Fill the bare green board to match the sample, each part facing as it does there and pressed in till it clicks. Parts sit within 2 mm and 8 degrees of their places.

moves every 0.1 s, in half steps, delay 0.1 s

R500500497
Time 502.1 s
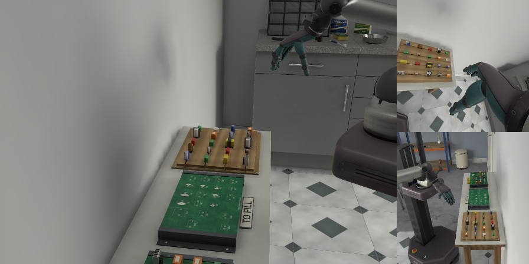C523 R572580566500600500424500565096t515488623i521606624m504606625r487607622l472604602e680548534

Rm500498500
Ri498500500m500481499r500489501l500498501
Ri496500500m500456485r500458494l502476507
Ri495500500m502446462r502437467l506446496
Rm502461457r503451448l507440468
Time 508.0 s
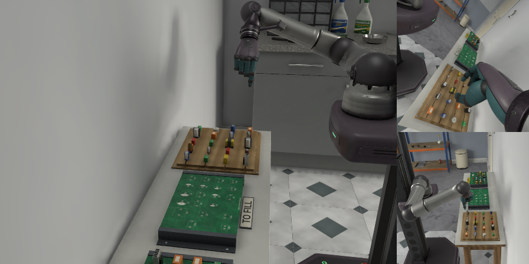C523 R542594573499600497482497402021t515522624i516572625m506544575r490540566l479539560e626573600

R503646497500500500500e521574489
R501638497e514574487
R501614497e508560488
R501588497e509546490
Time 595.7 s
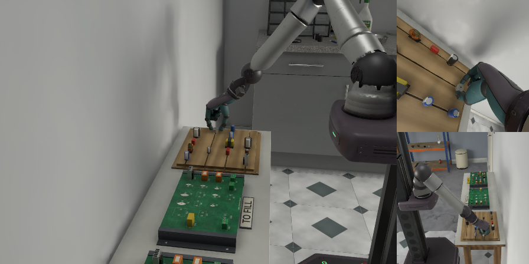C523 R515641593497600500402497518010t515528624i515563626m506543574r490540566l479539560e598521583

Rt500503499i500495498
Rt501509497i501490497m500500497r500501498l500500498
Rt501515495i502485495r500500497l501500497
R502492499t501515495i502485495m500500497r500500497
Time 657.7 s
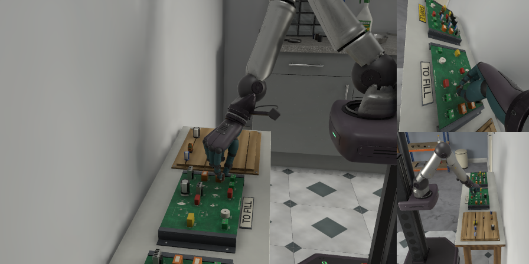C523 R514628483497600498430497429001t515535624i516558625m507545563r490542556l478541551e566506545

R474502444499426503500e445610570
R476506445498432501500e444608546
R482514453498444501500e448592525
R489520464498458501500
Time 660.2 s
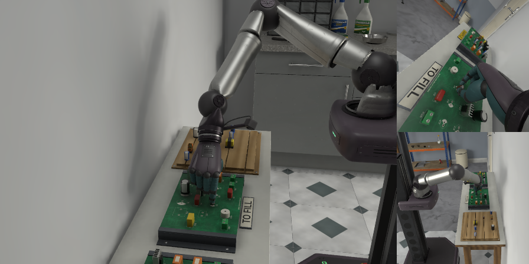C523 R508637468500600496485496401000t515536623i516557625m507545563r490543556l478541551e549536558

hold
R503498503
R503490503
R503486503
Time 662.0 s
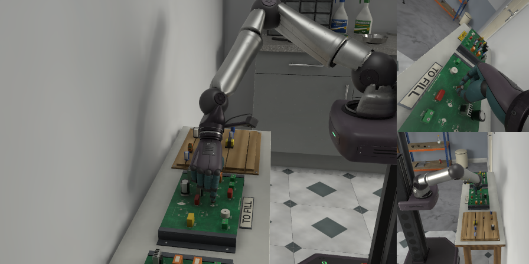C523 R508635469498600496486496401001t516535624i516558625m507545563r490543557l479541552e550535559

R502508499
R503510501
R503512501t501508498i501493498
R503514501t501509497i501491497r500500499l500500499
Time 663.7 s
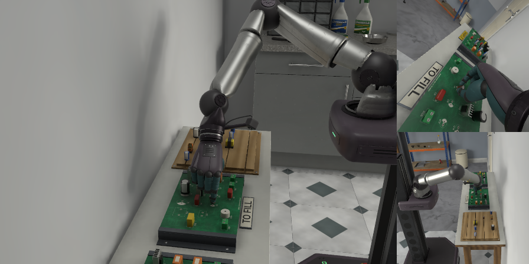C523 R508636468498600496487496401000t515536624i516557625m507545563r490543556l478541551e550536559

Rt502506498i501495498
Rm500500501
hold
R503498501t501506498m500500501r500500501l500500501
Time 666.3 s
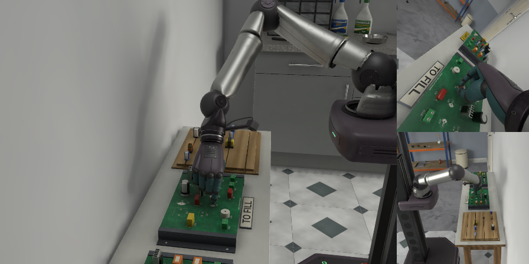C523 R509637468496600496490496401000t516536623i516557625m507545563r490543557l479541551e550537559

Rt501505499i501495499
Rm500500501r500499501
Ri501494498l500500501
R503498501t501507498i501493498
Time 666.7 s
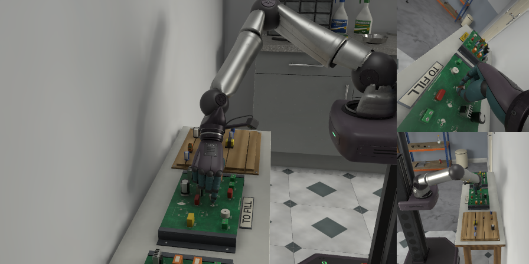C523 R508636468496600496490496401001t516536624i516558626m507545563r490543556l478541551e550536559

hold
hold
R504504500501498502500
R504510500502496504500
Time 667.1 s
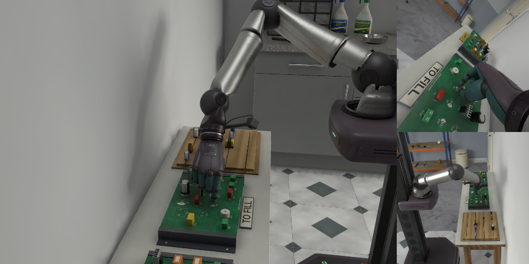C523 R509636468496600496490496401000t516536624i516558626m507545564r490542557l478541552e550536559

R504512500
R502512499
R502512499
R503512501i501492497
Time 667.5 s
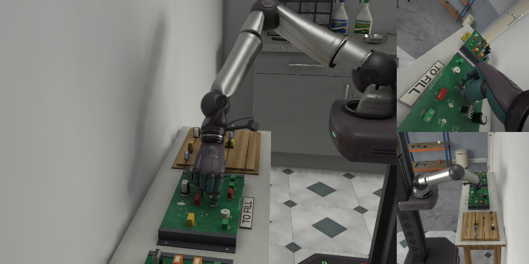C523 R509637468495600497492496400000t516536624i516557626m507545564r490542557l478541552e550537559

R503514501t501509498i501491497
R503514501t501511497i501490497r500501499l500500499
Rt502513496i502489496m500500499
Rt502514495i502487495
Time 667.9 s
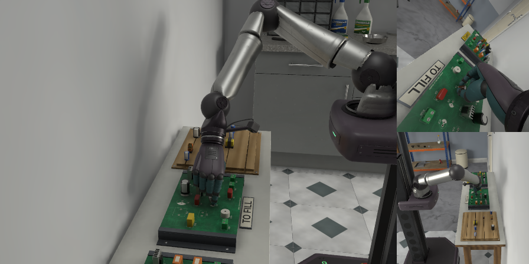C523 R509638468494600496492496400000t515536624i516556625m507545564r490543557l478541552e549537559

Rt503516495i503486495
Rt503515495
hold
hold
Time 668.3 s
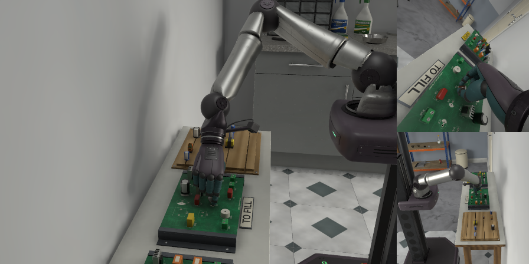C523 R509638468494600496492496400000t515536624i517556625m507545563r490543556l478541551e549537559

R504502500
R504494500
R504490500
R504490498
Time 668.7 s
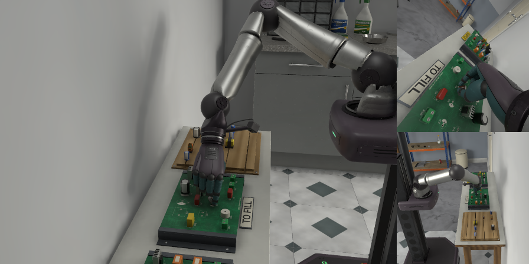C523 R509638468495600497492496400000t515537624i518555625m507545563r490543556l478541551e549537559

R502490499t503512496i500489495
R502492499t503507498i499493497
Rt503505498i499495498
Rm500500501l501500501
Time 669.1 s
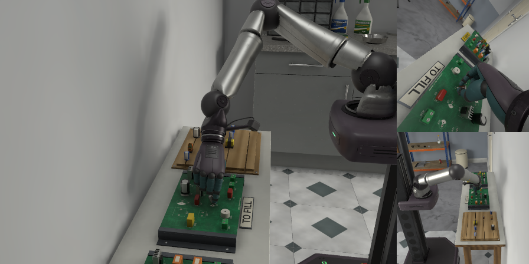C523 R509637468495600497492496400000t516537624i516556625m507545563r490543556l478541551e550536559

Rr499499501
hold
hold
R502502499505514511500e504464474
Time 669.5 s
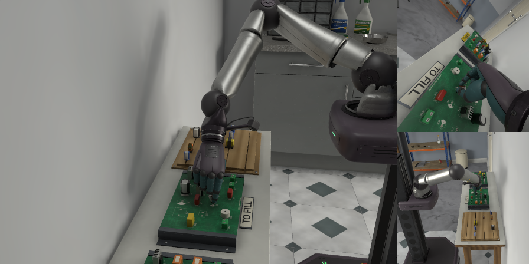C523 R509637468495600497492496400000t517536623i516557625m507545564r490542557l478541552e550536559

R504506498511528519500
R507508497515538529500t500505499m500500501
R508506494516540532500
R505502496514540533500t499507498i501492497
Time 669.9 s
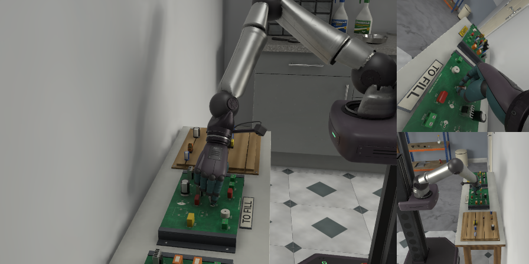C523 R509638468487599502480500402000t517536624i516557625m507545564r489542557l478541552e550526549

R498498501511530526500t500509497i501491497m500500499r500501499e524418335
R494500502t501511497i502490497l500500499
R495502504t502513496i502489496
R500506504t501507498i501493498r500500499
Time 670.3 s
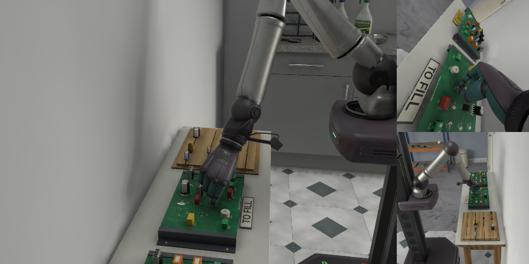C523 R509638467474596512463502407000t516537624i516556625m507545564r490543557l478541552e554510523

R502510504t501508497i501492497
R503512501t501510497i501490497
R503514503t502512496i502489496
R502514504t502514495i502488495
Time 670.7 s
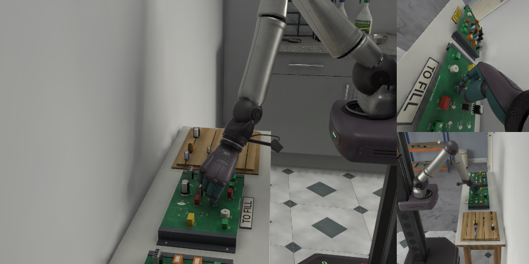C523 R509639467473595513462502407000t516537624i516555625m507545563r490543556l478541551e554510520

R502514504i502487495
hold
hold
R501514502
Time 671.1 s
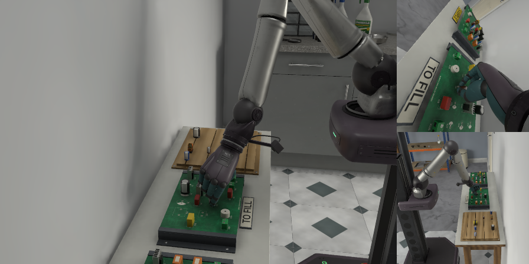C523 R509639467473595513462502407000t516537623i516555625m507545563r490543556l478541551e553510520

R501516502
hold
R500516504
hold
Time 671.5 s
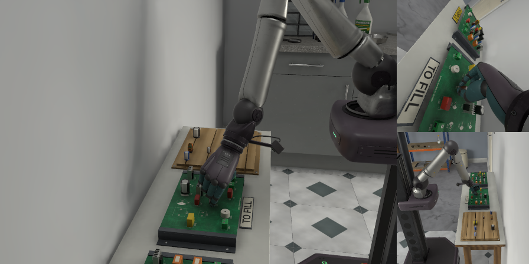C523 R509639467473595513462502407000t516536623i516554625m507545563r490543556l478541551e553510520

hold
R502508504t501513496i502488495
R501500502t501510497i502491496
R501494502t500508498i501492497
R500490500499500498500t501507498i501494498
R502490499495502493500
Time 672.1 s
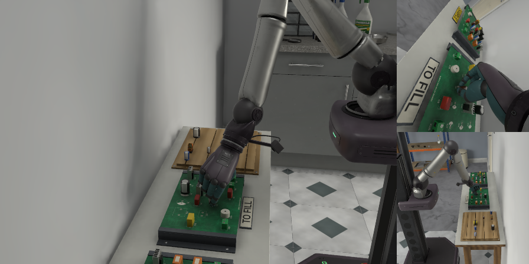C523 R509639467473595513462502407000t515536624i516555625m507545563r490543556l478541551e554510520

R501492497491504484500t501505499i501495499
R498494496484506474500t500503499i500497499m500500502r500499502l501500502
R493494494479508466500m500499503r500499503
R491496495475508463500r500499503l501499503
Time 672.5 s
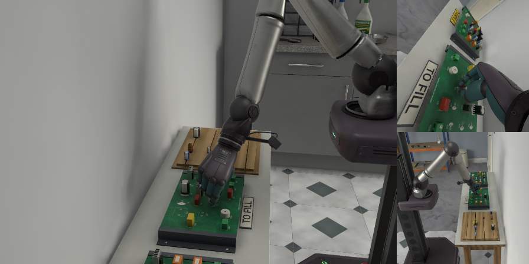C523 R509638467480597510461501408000t515536624i516556625m507545564r490543556l478541551e553511527

R491494495474510461500m499500502
R491496495474510459500
R491496493474510459500
R491498493474510459500
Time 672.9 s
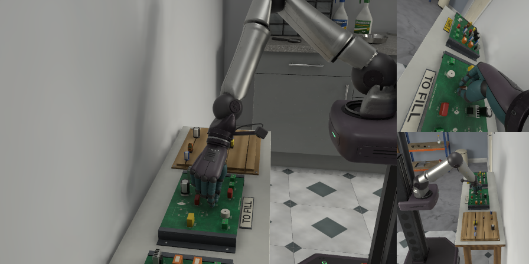C523 R508638465499600499456498410000t515536624i516556625m506544567r490542559l479540554e549524545

R492500492474508459500
R493500494474508459500
R493502494474510459500
R493502494474510459500
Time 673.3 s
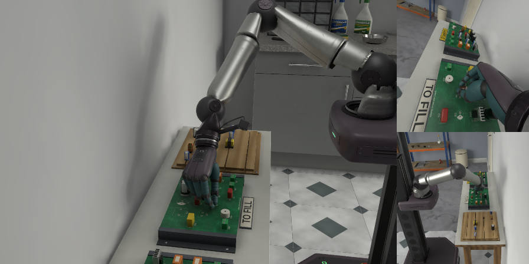C523 R507638463524595482451496413000t515536624i516556625m506544567r490542560l479540554e547539556

R495502493474510459500
R495502493478508464500
R496502495481506471500
R498502496488504481500
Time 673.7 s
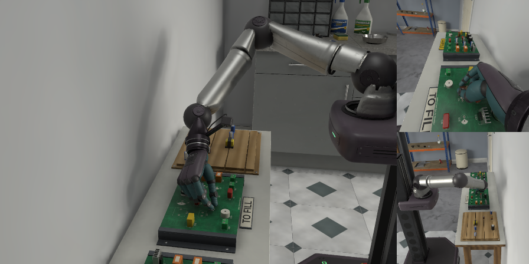C523 R507638461543584468445496416000t515536624i516556625m506544567r490542560l479540554e546552561

R500506500
hold
R502504499
hold
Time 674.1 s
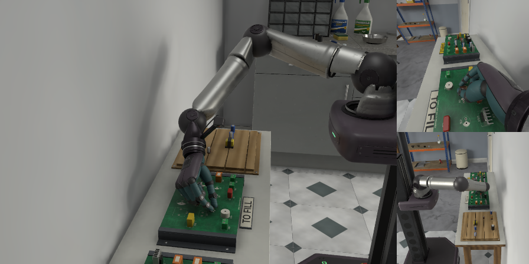C523 R507638461549579462443496418000t515536624i516556625m506544567r490542560l479540554e545557562

hold
hold
Rt501502500i500498500m500500501r500500501
Rt500501500i500499500r500500501
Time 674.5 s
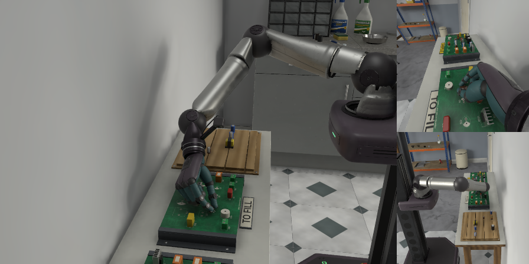C523 R507638461549579462443496418000t515536624i516556625m506544567r490542560l479540554e545557562

Rt500499500i500501500m500500499r500500499
Rt500497500i500503500m500500499r500500499
Rt499495500i499505500
Rt499491500i499510499m500499503r500500502l500500502
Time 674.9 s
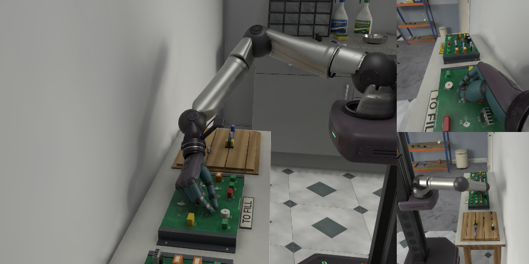C523 R507639461549579463443496418001t516535624i516557625m506544567r490542560l479540554e545557562

Rt500494500i499508500m500499505l500500503
Rm500500505
R501498502m500499503r500500502
R499494503m500500502l500500502
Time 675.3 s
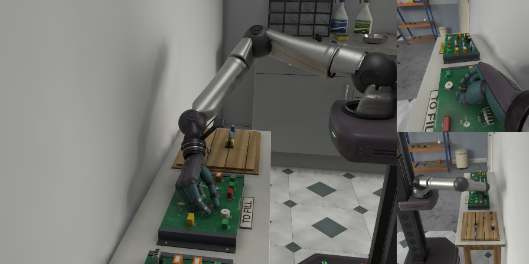C523 R507639461549579463443496418013t515527624i515567625m506543571r490542562l478540557e545557562

R496488506m500500502r500500502
R491480508r500500502
R487474510l501499501
R487474510r500499501
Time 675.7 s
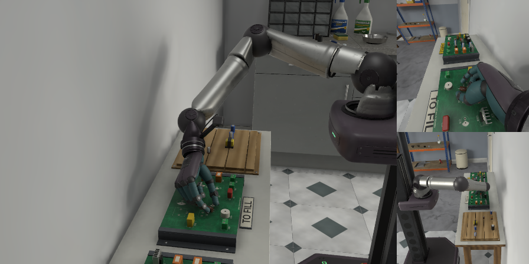C523 R506638461549579463443496418013t515527624i515567625m506543573r490542564l478540559e545556562

R491478508r500499501
hold
Rr500499501
hold
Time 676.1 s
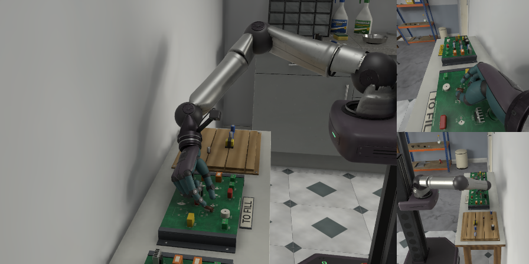C523 R504634463549579463443496418013t515527624i515567625m506543574r490541565l479539559e546554562

R500498500
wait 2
R502502499500498500500
R502504499501496497500
R501510497500492496500
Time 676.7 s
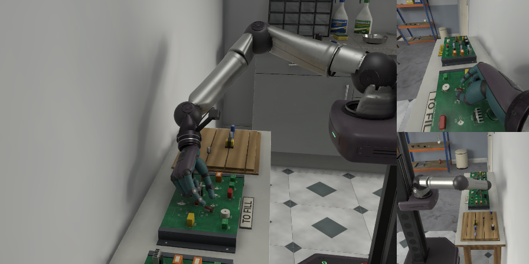C523 R504634463549579463443496418013t515527624i515567625m506543574r490540566l479539559e546554562

R502514495498488494500
R500518496498490494500
R501520497
R502520499
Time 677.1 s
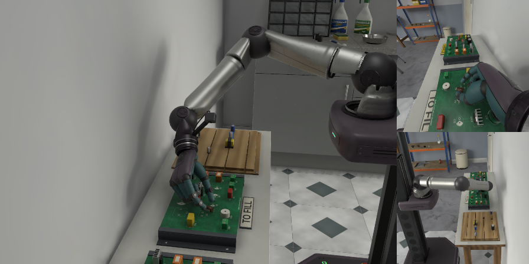C523 R504636462554577465448497415013t515527624i515567625m506543574r490540566l479539559e544557560

R503518501
R501514502
R501510502
hold
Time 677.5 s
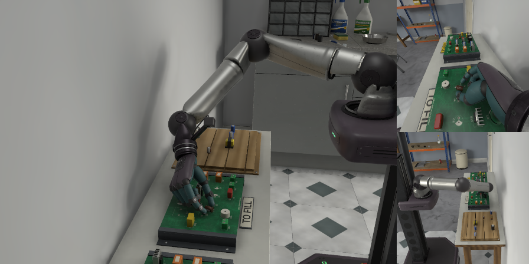C523 R504639462554576465449497414013t515527624i515567625m506543574r490540566l479539559e543560559

hold
Rt499500501
Rt498500501
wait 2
R504498498t497499500
R504496498t498506500i500495500
R504494500
Rt499507500i500494500
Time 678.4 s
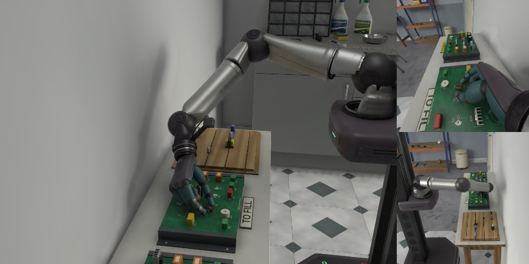C523 R504639462554577465449498414012t516528625i515566626m506543574r490540566l479539559e543560559

Rt500499499i501494500
Ri501494500
Ri501494500
Rt500499500i500494500
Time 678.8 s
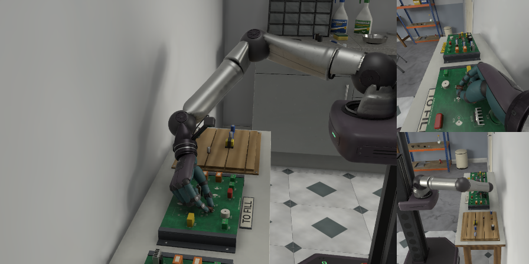C523 R504639462554577465449497414004t515531624i516558626m506543574r490540566l479539559e543560559

Ri500494500
Rt500503500
Rt500507499i501494497m500500498r500501498l500500498
Rt501506499i501498498m500500497r500500497
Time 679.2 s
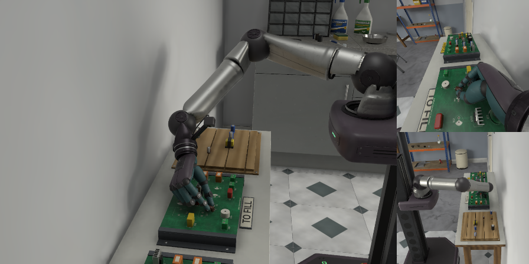C523 R504639462554577465449497414003t515530624i516552626m506543574r490540566l479539559e543560559

Rt501507499i501497499m500500497r500500497l500500497
Rt501508498i500498499m500500497r500500497
R502500499l500501498
Rm500501498r500501498
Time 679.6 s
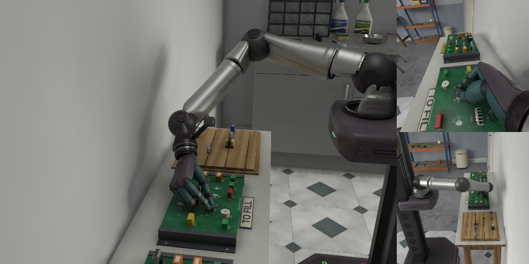C523 R504639462554577465449497414001t515531625i517550625m506543570r490540562l479539556e543560559

hold
hold
Rt500503499i500499500
Rt500501500i500501500m500499501
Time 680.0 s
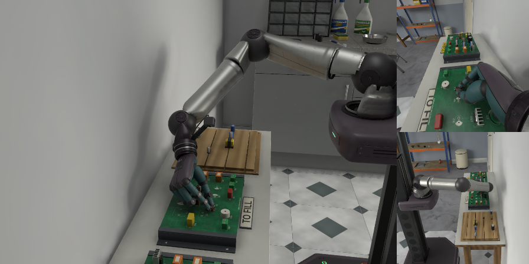C523 R504639462554577465449497414001t515531625i517550625m506544568r490541561l478540555e543560559

Rt500498500i500502501
Rt500496500i499504501
Rt500491500i498514501m500500501r500500502l500500501
Rt500489500i497524500m500500503l500500502
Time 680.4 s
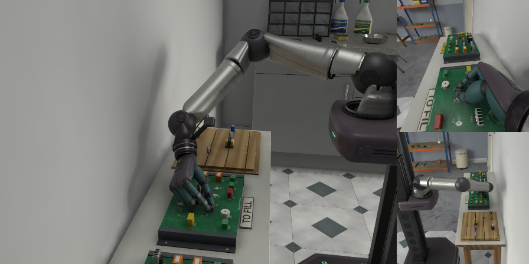C523 R504639462554577465449497414006t515527625i516553626m506543569r490541561l478540555e543560559

Rt500496500i499515499m500500504r500500502
Rt500503500i500505499m500500502r500500502l500500502
Rt500507500i500497500m500500502r500500502
Ri500497500r500500502
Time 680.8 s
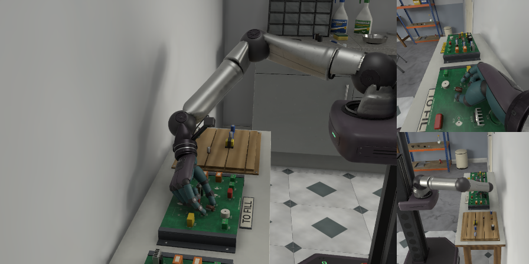C523 R504639462554577465449497414019t515523625i515569626m506543573r490541564l478540558e543560559

R503498503l501500501
R507500506r500499501
R508500508r500499501l501499501
R507502506
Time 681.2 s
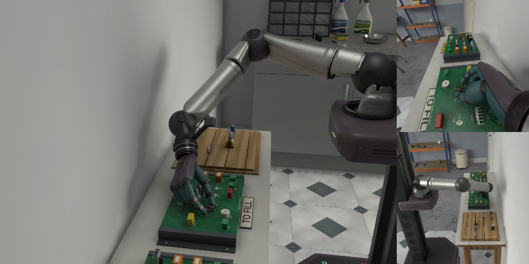C523 R504639462554576465449497414014t515526625i515567626m506543574r490540565l479540559e543560560

hold
hold
Rt500506500i500494500
hold
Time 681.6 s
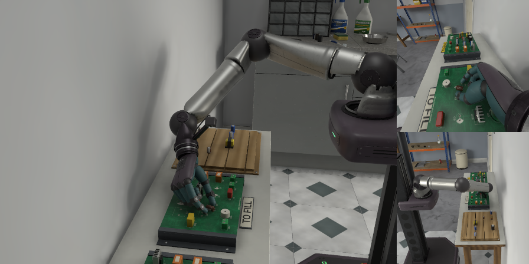C523 R505639463554577465449497414014t515526625i515567626m506543574r490540566l479539559e543560560

Rt500506500i501494500
Rt500506500i501493500
Rt500505500i501494500
Rt500506500i501493500
